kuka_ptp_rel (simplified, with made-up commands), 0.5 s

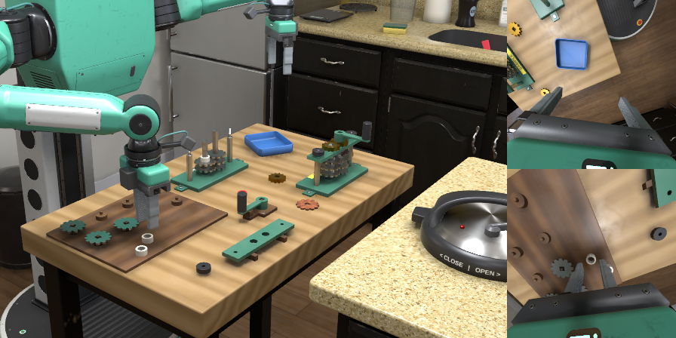R joints 88 57 -95 100 -93 83 -32, 590 -333 59, 1 0 -100, 97 -25 1, 31. L joints 107 72 -93 127 -78 96 -69, 436 329 203, 1 -1 -100, -82 58 -2, 110. Torso joints 620. Base. Camera 1488 -1197 699, -55 74 -40, 80 60 1

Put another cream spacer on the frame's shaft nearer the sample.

R: PTP_REL {A1 -1.12, A2 -0.11, A3 -0.32, A4 -0.15, A5 -0.82, A6 -1.13, A7 0.07}
